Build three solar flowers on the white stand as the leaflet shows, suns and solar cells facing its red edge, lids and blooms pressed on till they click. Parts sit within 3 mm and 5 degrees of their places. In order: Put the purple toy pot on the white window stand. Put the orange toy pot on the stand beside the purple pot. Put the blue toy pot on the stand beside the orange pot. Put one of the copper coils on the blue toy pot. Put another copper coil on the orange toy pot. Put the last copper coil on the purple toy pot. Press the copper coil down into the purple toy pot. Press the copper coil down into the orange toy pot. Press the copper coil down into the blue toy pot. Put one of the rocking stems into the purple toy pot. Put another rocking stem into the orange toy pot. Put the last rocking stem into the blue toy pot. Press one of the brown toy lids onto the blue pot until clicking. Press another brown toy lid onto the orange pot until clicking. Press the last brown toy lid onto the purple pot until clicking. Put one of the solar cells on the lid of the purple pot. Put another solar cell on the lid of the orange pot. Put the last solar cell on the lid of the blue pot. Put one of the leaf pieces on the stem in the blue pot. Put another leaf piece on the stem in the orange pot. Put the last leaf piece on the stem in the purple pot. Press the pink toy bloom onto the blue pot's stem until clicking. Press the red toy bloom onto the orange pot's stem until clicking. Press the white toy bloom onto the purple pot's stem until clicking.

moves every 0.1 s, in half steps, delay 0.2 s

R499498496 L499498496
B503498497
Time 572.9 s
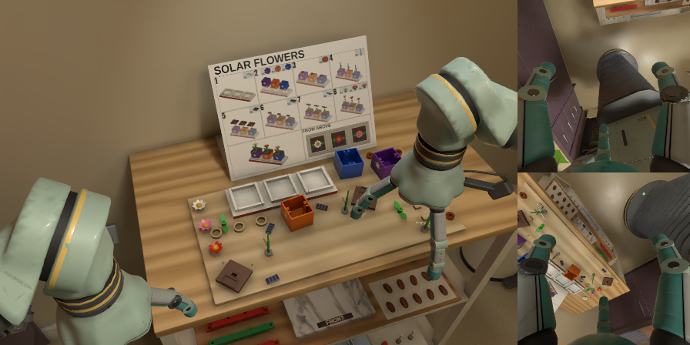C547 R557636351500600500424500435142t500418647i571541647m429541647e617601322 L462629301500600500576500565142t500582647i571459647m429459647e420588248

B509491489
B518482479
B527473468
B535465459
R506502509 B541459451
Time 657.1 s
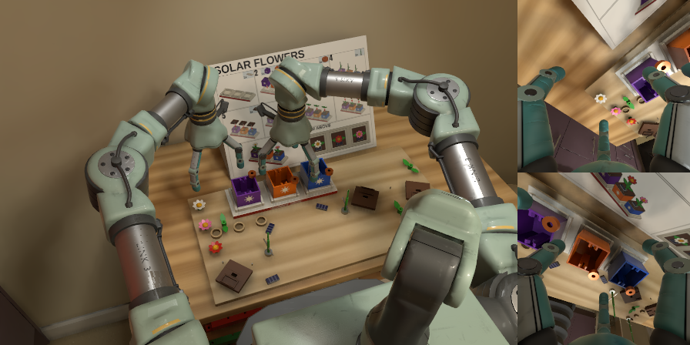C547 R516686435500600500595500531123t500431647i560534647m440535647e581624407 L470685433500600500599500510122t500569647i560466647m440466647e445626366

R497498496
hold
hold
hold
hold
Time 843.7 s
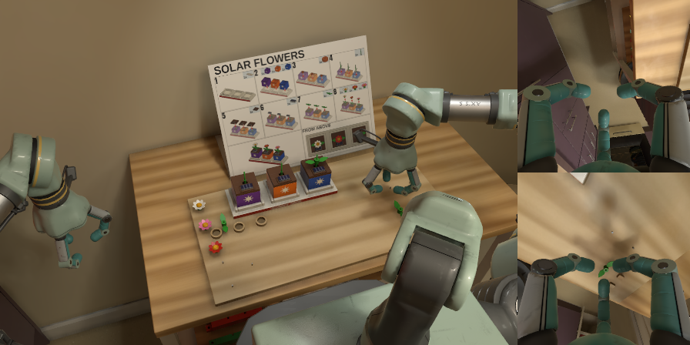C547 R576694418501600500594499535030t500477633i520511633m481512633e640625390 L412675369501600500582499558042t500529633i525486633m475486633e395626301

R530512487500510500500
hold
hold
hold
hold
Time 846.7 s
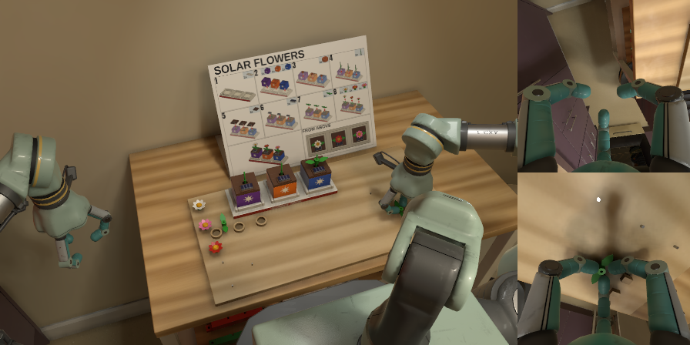C547 R583707415499600500597501526014t500484633i512507633m488508633e646633387 L412675369500600500582499558042t500529633i525486633m475486633e395626301

Ri495497499m505497499
Ri496497500m504497500
Rt500502499i500499499m500499499
Rt500504498i498498497m502498497
Rt500505498
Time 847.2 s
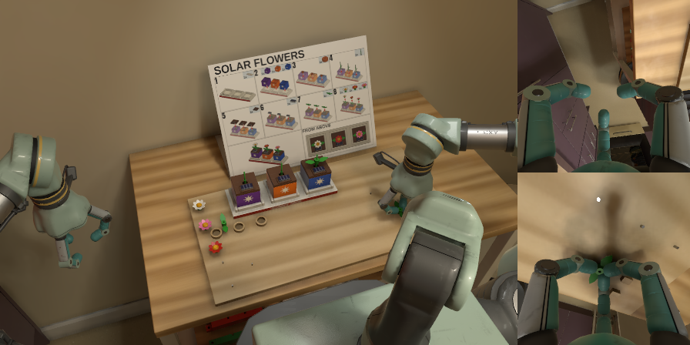C547 R583707415499600500597501526008t500481633i507504633m493504633e646633387 L412675369500600500582500558042t500529633i525486633m475486633e395626301

Ri497498498m503498498
hold
hold
R496488499500502500500
R490474500500506500500
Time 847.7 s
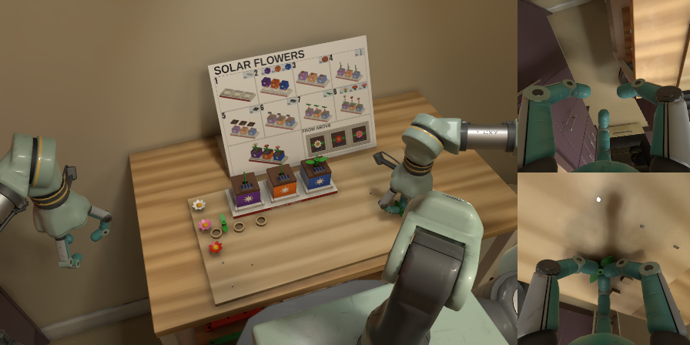C547 R583707415499600500597501526007t500483632i507504632m492505632e646633387 L412675369500600500582500558042t500529633i525486633m475486633e395626301

R470456503502520500500
R448444507502534500500
R421438511500550500500
R401440517500560500500
R390444519500568500500
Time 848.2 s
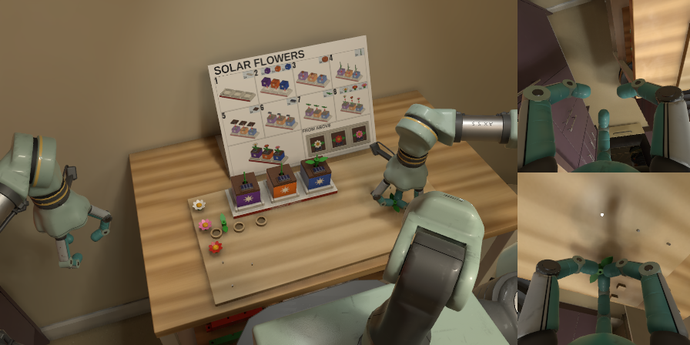C547 R575699416499600500600501509007t500483632i507504632m492505632e640629391 L412675369500600500582500558042t500529633i525486633m475486633e395626301

R386448519500570500500
R385452517500572500500
R385454517500574500500e385476540
R383456518500574500500
R384456520502574500500
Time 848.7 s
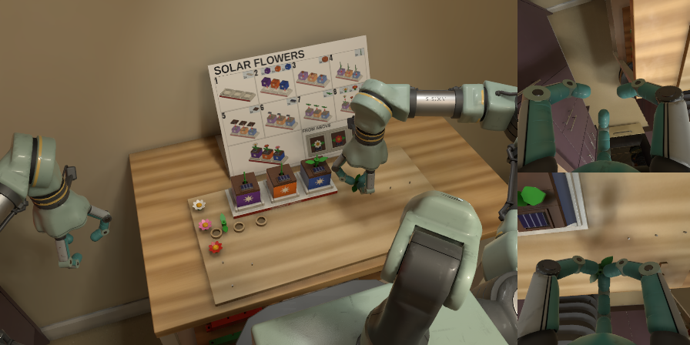C547 R550688421500600500591500458007t500483632i507504632m492505632e618624401 L412675369500600500582500558042t500529633i525486633m475486633e395626301

R381456518502574502500
R383458518502574502500
R388460519502572502500
R397464517500566500500
R417470514500554500500
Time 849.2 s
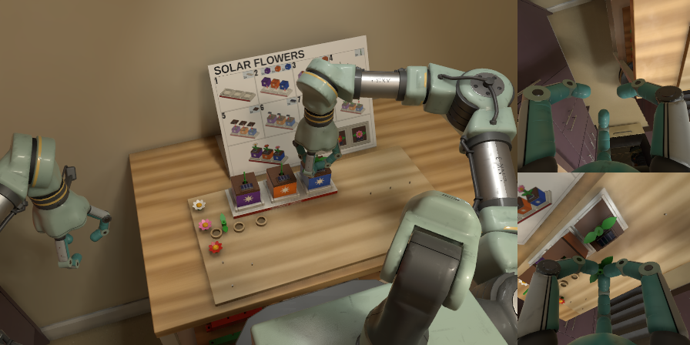C547 R527680425500600500559500419007t500483632i507504632m492505632e598620406 L412675369500600500582499558042t500529633i525486633m475486633e395625301

R442478508500538502500
R470486503502522502500
hold
hold
hold
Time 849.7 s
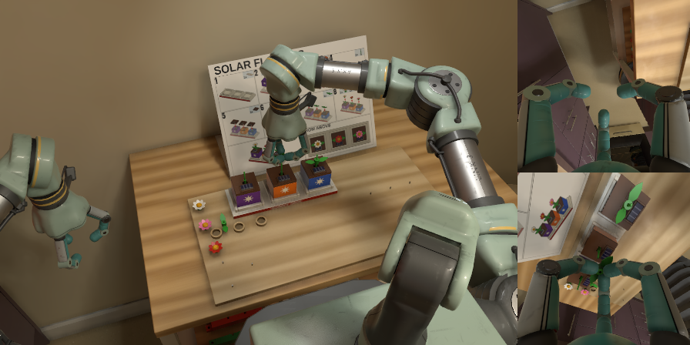C547 R512675428500600501529501404007t500483632i507504632m492505632e579618405 L412675369501600500582499558042t500529633i525486633m475486633e395625301

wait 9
R504498499
hold
hold
R504502499496498501500
R504508501494496503500
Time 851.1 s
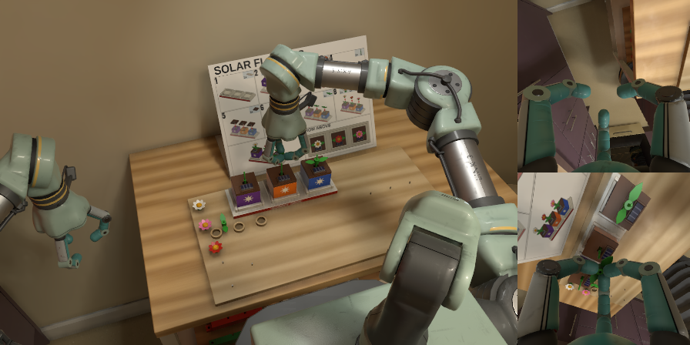C547 R512675428500600501529501404007t500483632i507504632m492505632e579618405 L412675369501600500582499558042t500529633i525486633m475486633e395625301

R503514504490492504500
R503518506489492506500
R503516504490492504500
R502514502492494503500
R502510500
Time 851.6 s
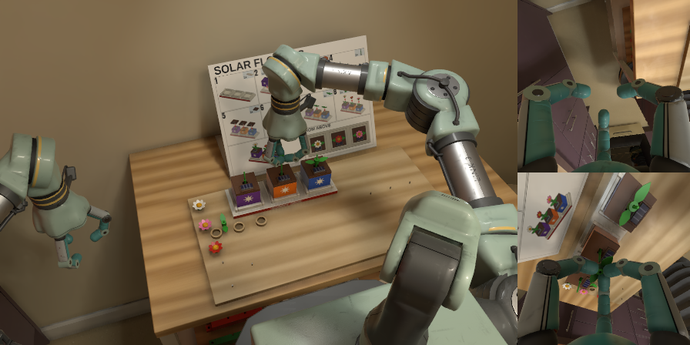C547 R512678429498600495533496406007t500483632i507504632m492505632e579621406 L412675369501600500582499558042t500529633i525486633m475486633e395625301

R502508498i498498499m503497497
R502506498
R504504497
R504502499
R504502499
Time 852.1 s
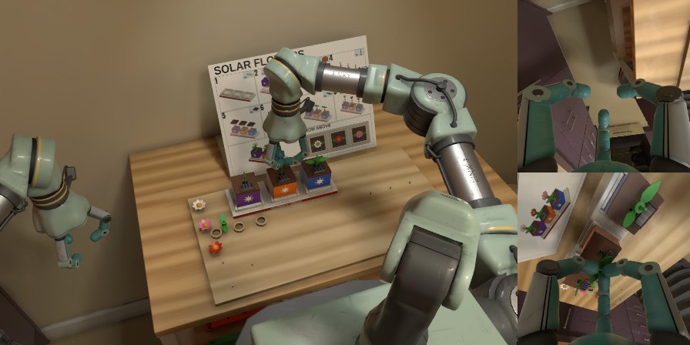C547 R512681429497600493535494407007t500483632i507504632m492505632e579623407 L412675369501600500582499558042t500529633i525486633m475486633e395625301

hold
hold
hold
R504504497
R504512497
R504522497
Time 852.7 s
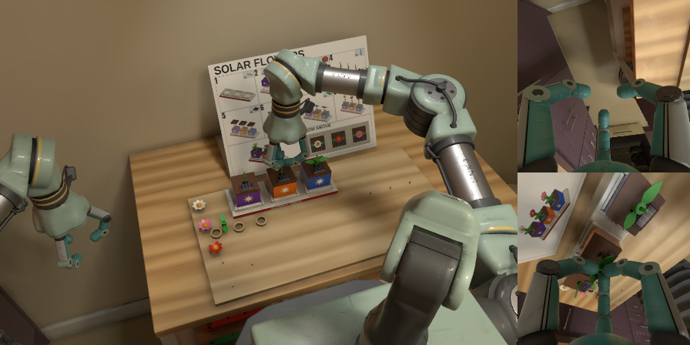C547 R512681430497600493535494407007t500483632i507504632m493505632e579624407 L412675369501600500582499558042t500529633i525486633m475486633e395625301

R502528498
R502526498
R502518498
hold
hold
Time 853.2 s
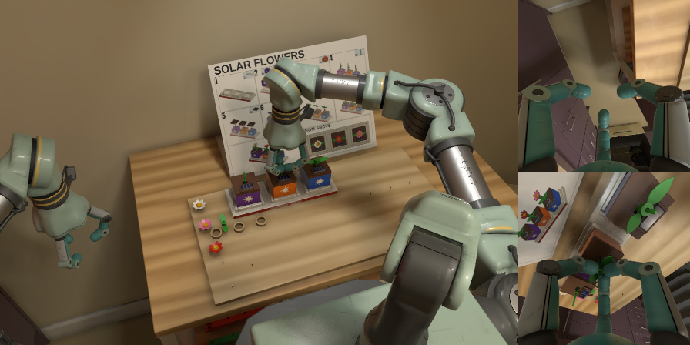C547 R512686430497600493535494406007t500483632i507504632m492505632e579627407 L412675369501600500582499558042t500529633i525486633m475486633e395625301

hold
Rt500502499m502498498
Rt500501500i499499500m501499500
Rt500499500i501500500m499500500
Rt500498500i502501500m498501500
Rt500497499i503502499m497502499
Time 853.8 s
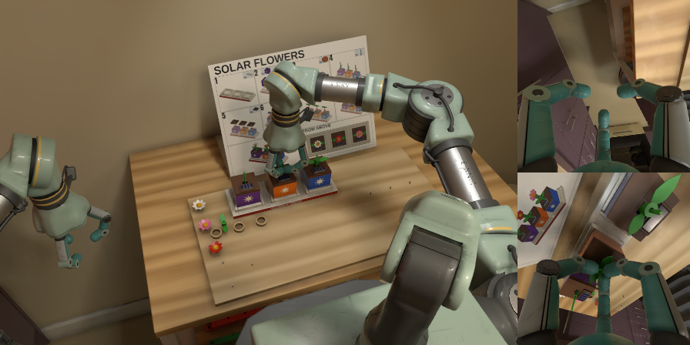C547 R512687429497600493535494407008t500483633i507505633m492505633e579627407 L412675369501600500582499558042t500529633i525486633m475486633e395625301

Rt500496500i504502500m496502500
Rt500492500i512507500m489506500
Rt500495500
Rt500499500
hold
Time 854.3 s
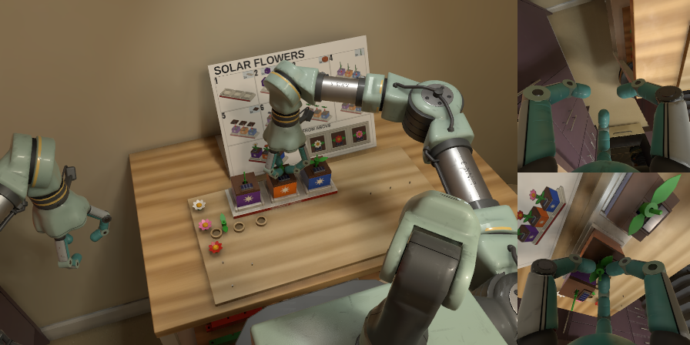C547 R512687429497600493535494407019t500477633i512507632m487508632e579627407 L412675369501600500582499558042t500529633i525486633m475486633e395625301

hold
Ri501500500
Rm499500500
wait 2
R501486496
R497470492500498500500i499500500
R479450483502492500500t500501500m501500500
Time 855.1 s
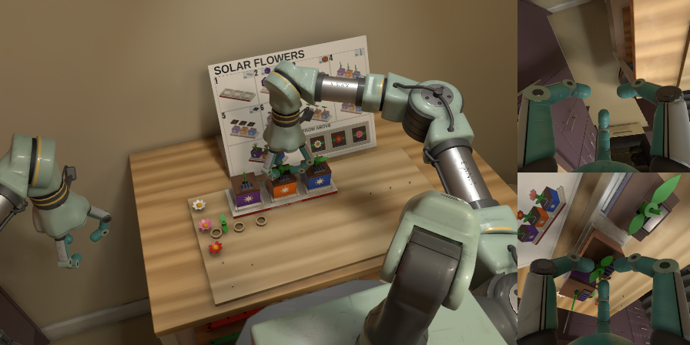C547 R512687429497600493535494407032t500476633i521512633m479512632e579627407 L412675369501600500582499558042t500529633i525486633m475486633e395625301

R460442470504486499500
R435450454504478499500
R417470441506472499500
R405496433506468499500
R403518431506466501500
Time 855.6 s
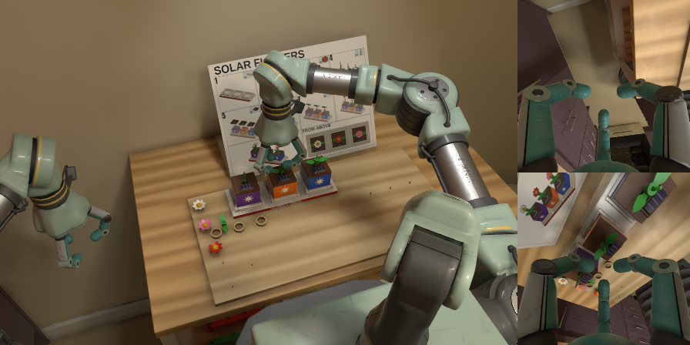C547 R505678426498600494541496409031t500477633i520512632m480512632e574621405 L412675369500600500582499558042t500529633i525486633m475486633e395625301

R408540434506468501500
R414556437506470501500
R428570447506474499500
R442576457504478499500
R460570470502486500500
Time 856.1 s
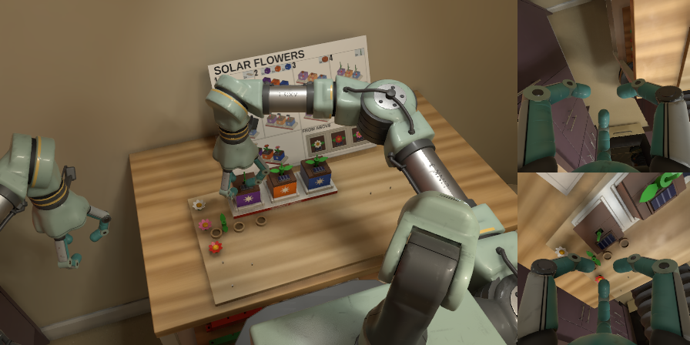C547 R483685411500600499564499423030t500477633i520512632m480512632e551625400 L412675369501600500582499558042t500529633i525486633m475486633e395625301

R479552481502492502500
R492528491502496502500
R501512496
hold
hold
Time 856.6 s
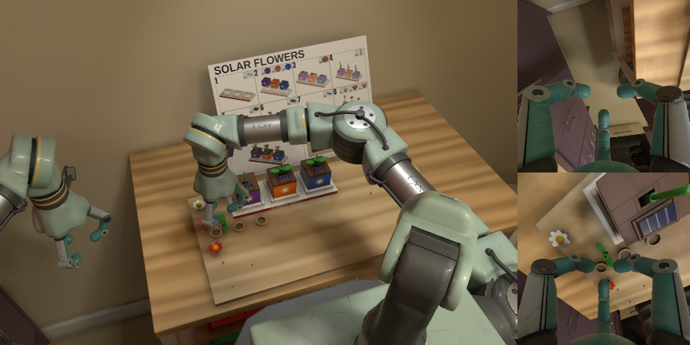C547 R475697406500600500570500429030t500477633i520512632m480512632e545631398 L412675369501600500582499558042t500529633i525486633m475486633e395625301

hold
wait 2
Rt500504500i497498500m503498500
Ri496497500m504498500
Rt500504500i496497500m504498500
Rt500504500i496497500m504498500
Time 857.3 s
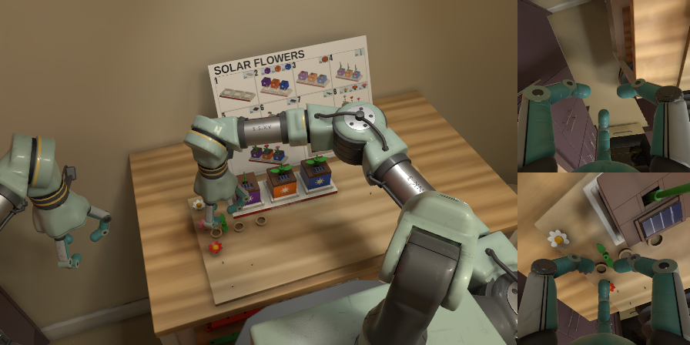C547 R475697406500600501571500429027t500479633i519511633m481511632e545631398 L412675369501600500582499558042t500529633i525486633m475486633e395625301

Ri496498500m504497500
Rt500504500i496498500m504497500
Rt500504500i496498500m504497500
Rt500504500i496497500m504498500
Rt500504500i496497500m504498500
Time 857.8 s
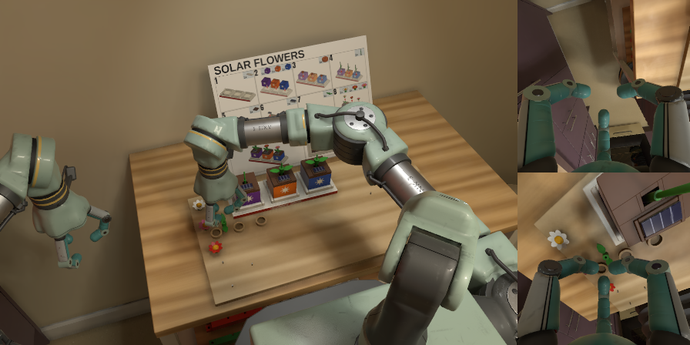C547 R475697406500600501570500429014t500485633i513508633m487507632e545631398 L412675369501600500582499558042t500529633i525486633m475486633e395625301

Rt500504500i496497500m504498500
Rt500505500i495498500m504498500
Rt500505500i495498500m504498500
Rt500505500i496498500m504497500
Rt500502499i497498498m502498499
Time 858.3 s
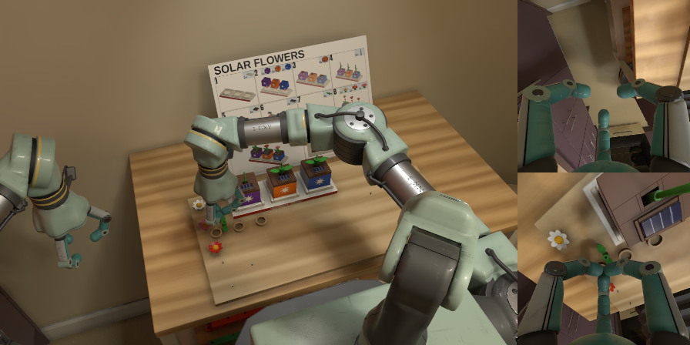C547 R475697406500600501570500429003t500491633i508504633m492505633e545631398 L412675369501600500582499558042t500529633i525486633m475486633e395625301

Rt500503498i495497497m504497497
Rt500504497i495497496m505497496
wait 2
R502486498
R502474498
R502450498
R504434497
R504426497
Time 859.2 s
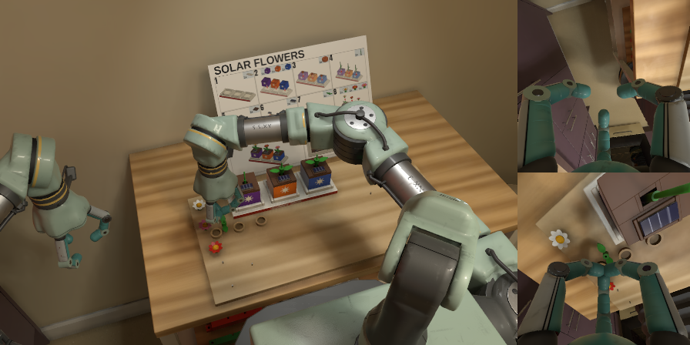C547 R475696406500600501570500429000t500493633i506504634m493504633e545630398 L412675369501600500582499558042t500529633i525486633m475486633e395625301

R506432499
R508466501498500500500
R510504500
R509546503
R508572501
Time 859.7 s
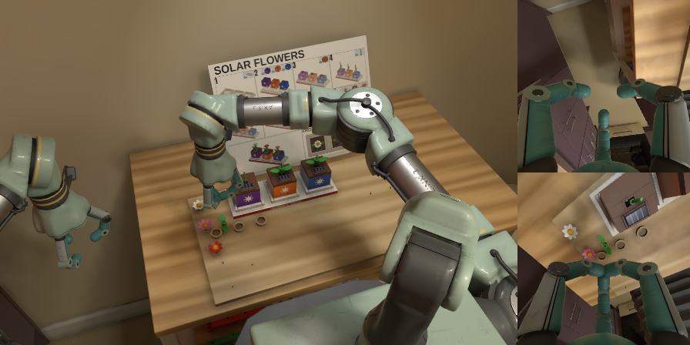C547 R476683406500600500570500429000t500493633i506504634m493504633e546623397 L412675369501600500582499558042t500529633i525486633m475486633e395625301

R506584499e496566511
R504582497
R504570497
R504554497
R503534495
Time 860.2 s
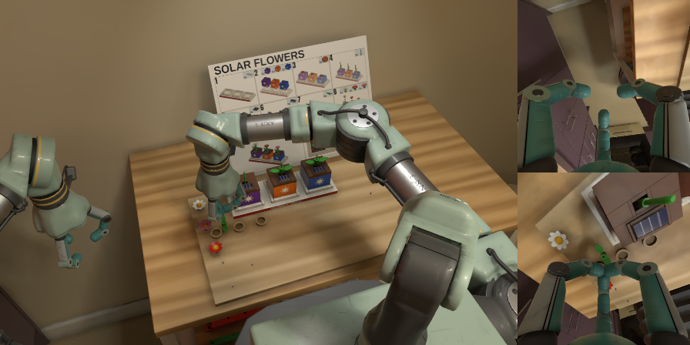C547 R476699406500600500570500429000t500493633i506504634m493504633e546634399 L412675369501600500582499558042t500529633i525486633m475486633e395625301

R505518493
R508506487
R510500478
R513500467t500506496i492495494m508496494
R516500461t500512491i484491486m515491487
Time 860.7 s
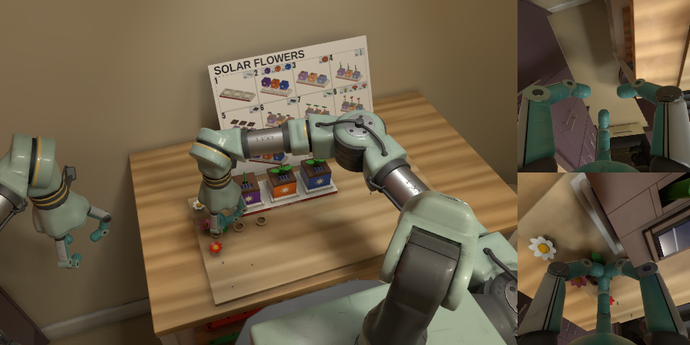C547 R477705405500600500570500429000t500492633i506504634m493504633e547637400 L412675369501600500582499558042t500529633i525486633m475486633e395625301

R517500457t500517486i478487478m521488479
R517498457t500517486i478486478m521488479
R517498457
R517498457
R517498457i479488479
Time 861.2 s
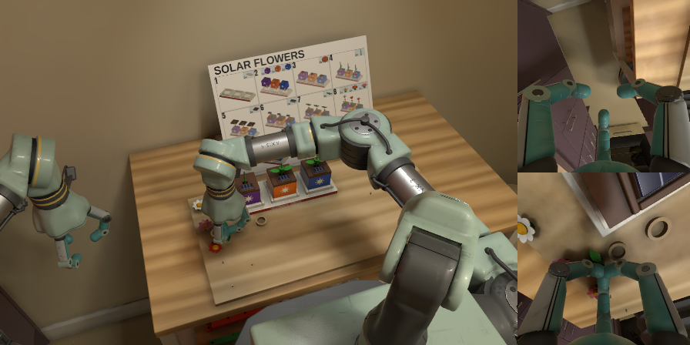C547 R479706397500600500570500429000t500494632i505503633m494503632e550637401 L412675369501600500582499558042t500529633i525486633m475486633e395625301

R517498455
R517498457
R517498457
R517498457
R517498457
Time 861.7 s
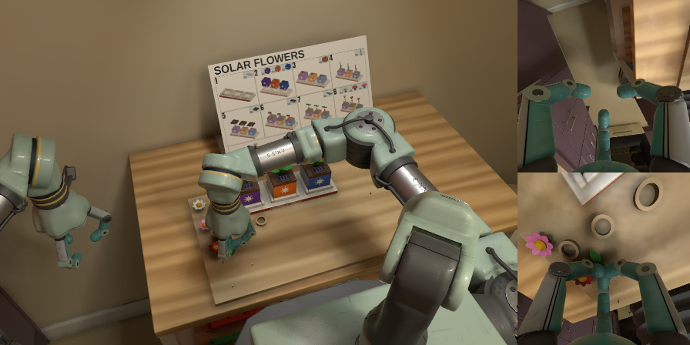C547 R482706389500600500570500429000t500494632i505503633m494503632e551637402 L412675369501600500582499558042t500529633i525486633m475486633e395625301

R515498459
R516498461
R513498467
R510498476
hold
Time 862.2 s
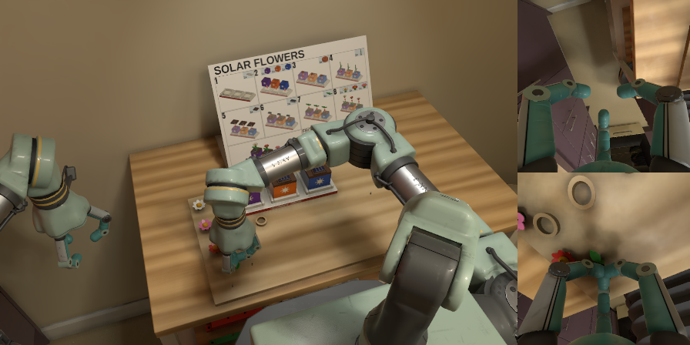C547 R485706379500600500570500429000t500494632i505503633m494503632e551637402 L412675369501600500582499558042t500529633i525486633m475486633e395625301

hold
hold
R502488498500494500500t500515488i481488480m520489481
R504476499500482500500t500513489i482489482m518490483
R504462499500460500500t500507493i489493488m511494489
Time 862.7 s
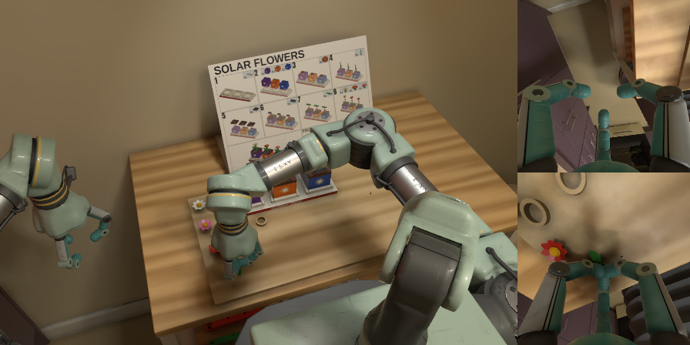C547 R486706377500600500571500429000t500494632i505503633m494503632e551637402 L412675369501600500582499558042t500529633i525486633m475486633e395625301

R504458501500436500500t500493499i503502496m497502497
R505464503500414500500t500484501i514508500m487508500
R507472503500402500500t500484502i514508501m486509501
R507482503500400500500e504476497
R507490503500404500500t500496500m495503501e502484498
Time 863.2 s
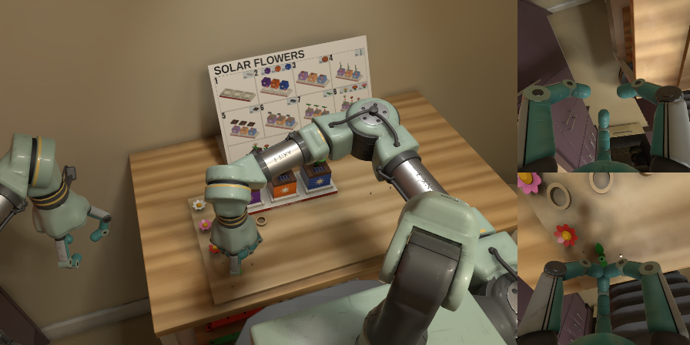C547 R486699377500600500590500456005t500488631i508505630m491505630e551631401 L412675369500600500582499558042t500529633i525486633m475486633e395625301

R505494503500422500500m498501501
R504496501500444500500
R504496499500468500500
hold
hold
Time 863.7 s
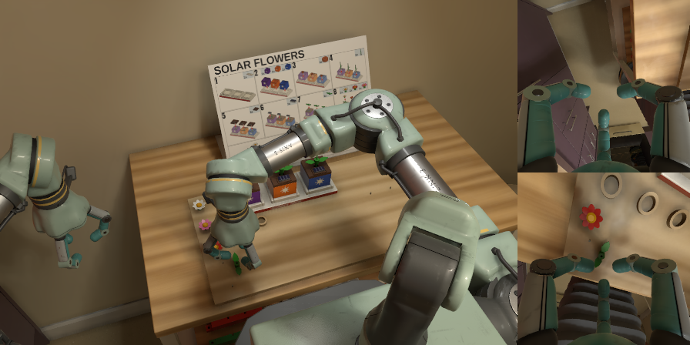C547 R487697378500600500598500522030t500477633i519511633m480511633e552626400 L412675369501600500582499558042t500529633i525486633m475486633e395625301

hold
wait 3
R502512500500502502500
R502526502
R502544502500504502500
R500550502
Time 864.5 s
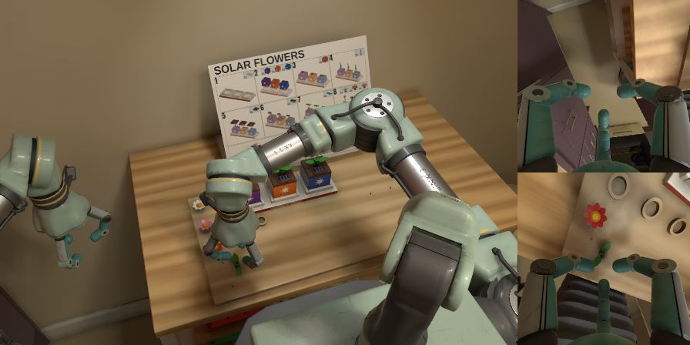C547 R487698378500600500597500525030t500477633i519511633m480511633e552627401 L412675369501600500582499558042t500529633i525486633m475486633e395625301

R502542500
R502526500500502500500
R502510500
hold
hold
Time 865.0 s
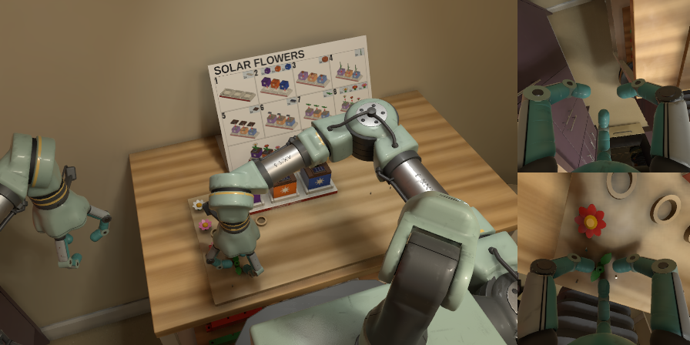C547 R487707379500600500597500523030t500477633i519511633m480511633e551633401 L412675369501600500582499558042t500529633i525486633m475486633e395625301

Rt500505500i496498500m504498500
Rt500506500
Ri496498500m504497500
Rt500504500i496497500m504497500
Rt500503500i496497500m504497500
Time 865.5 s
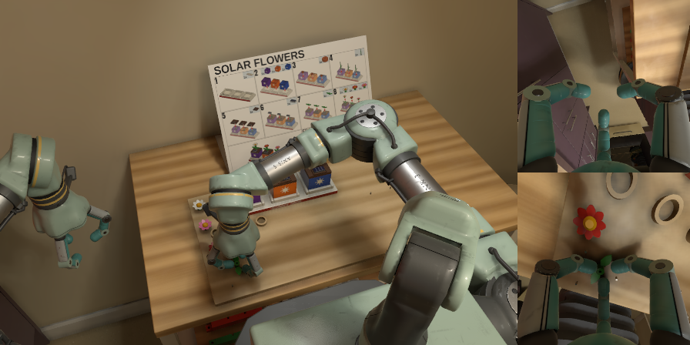C547 R486707379500600500597500523022t500482633i517510633m483510633e551633401 L412675369501600500582499558042t500529633i525486633m475486633e395625301

Rt500504500i496497500m505498500
Rt500498500i495497500m505497500
Ri495497499m505497499
Ri495497499m504496499
Ri495497500m504497500
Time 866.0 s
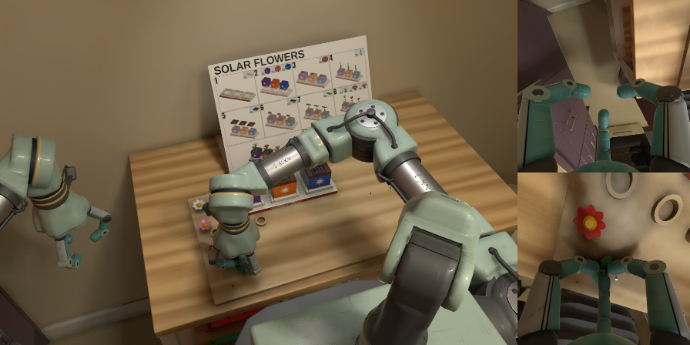C547 R486707379500600500597500523012t500482633i511506633m490507633e551633401 L412675369501600500582499558042t500529633i525486633m475486633e395625301

Ri496497500m504497500
Ri496497500m500501500
Rt500504498i498499498m502499498
Rt500505497i497499496m503498496
Rt500504498i498499497m503498497
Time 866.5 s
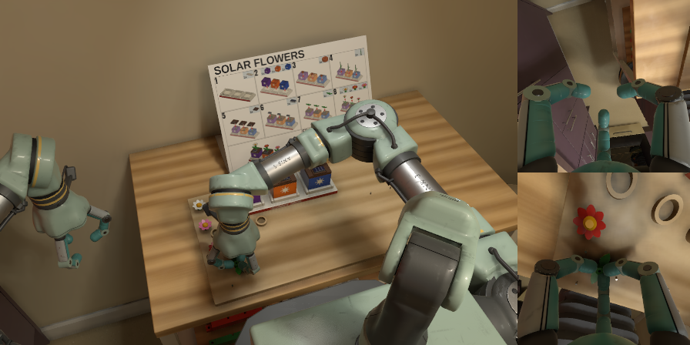C547 R486707379500600500597500523008t500481633i506504634m492505633e551633401 L412675369501600500582499558042t500529633i525486633m475486633e395625301

Ri498498498m503498498
Rt500503499m503498499
hold
hold
R504486501500504502500
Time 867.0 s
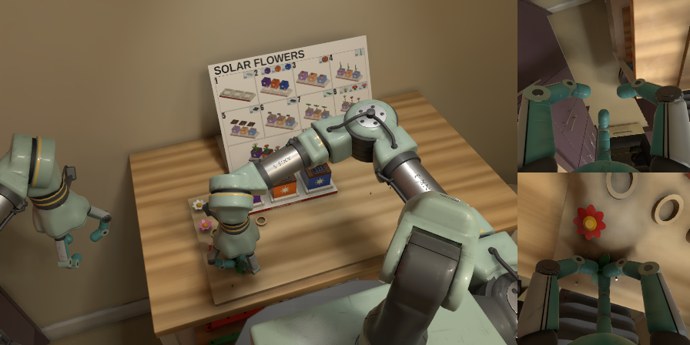C547 R486707379500600500597500523007t500483633i507504632m493505632e551633401 L412675369501600500582499558042t500529633i525486633m475486633e395625301

R503472508500510502500
R504450526500526500500
R505434544500546500500
R507424568500570500500
R508424584500588500500
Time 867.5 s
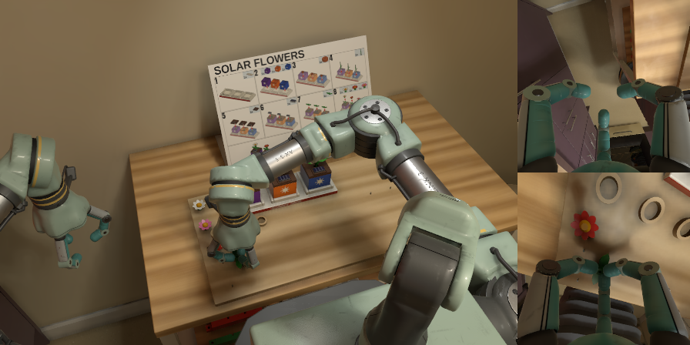C547 R487702381500600500599500514007t500483633i507504633m493505633e553631402 L412675369501600500582499558042t500529633i525486633m475486633e395625301

R510428596500598500500
R509432600500600500500
R509436600500602500500t500504498i497498498m503497497
R509440600500602498500m503496497
R510442596502598498500
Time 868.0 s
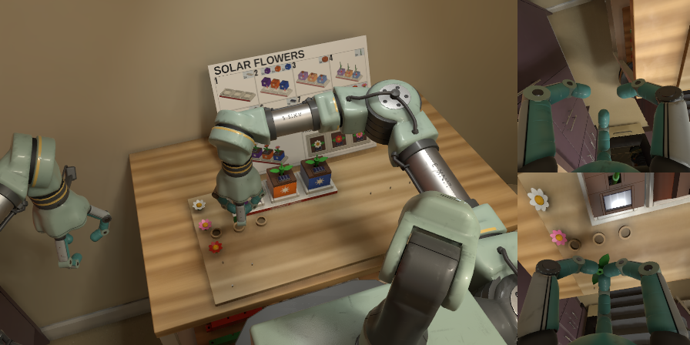C547 R488687401500600500586500449007t500483633i507504633m493505633e559623402 L412675369500600500582499558042t500529633i525486633m475486633e395625301

R509448590502592500500
R508458570502574500500
R506470550502552500500
R504482526502528500500
hold
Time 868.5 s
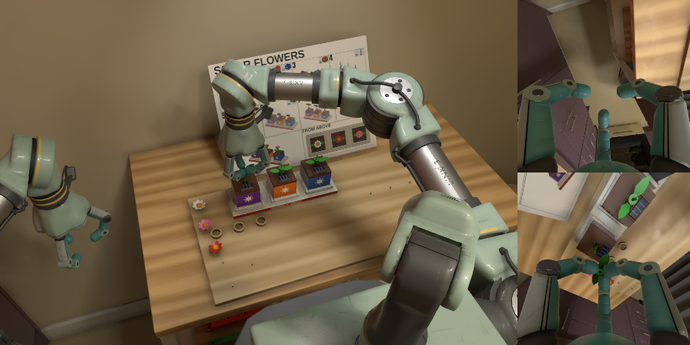C547 R490676420500600500535500406007t500483633i507504632m493505632e558618401 L412675369500600500582499558042t500529633i525486633m475486633e395625301

R504496501
hold
hold
hold
hold
